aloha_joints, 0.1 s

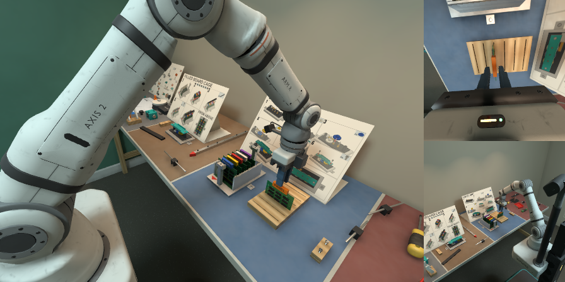R joints 10 36 94 0 49 77, 625 -99 115, 0 0 -100, 100 6 0, 19. Torso joints 484. Base. Camera 171 -338 517, 51 70 -51, 82 -58 3
[0.174, 0.636, 1.648, 0.000, 0.852, 1.337, 0.17, 0.484, 0.000, 0.000, 0.000]

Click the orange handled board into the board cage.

[0.177, 0.652, 1.679, 0.010, 0.782, 1.336, 0.17, 0.484, 0.000, 0.000, 0.000]
